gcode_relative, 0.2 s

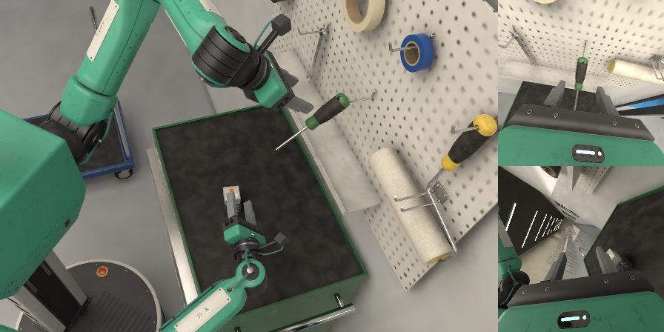R 478 329 178, -56 83 -3, 55 35 -76, 60. L 557 391 554, 52 55 -66, 72 -69 -2, 62. Camera 706 -203 1168, -21 53 -82, 90 44 5

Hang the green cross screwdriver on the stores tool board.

M2
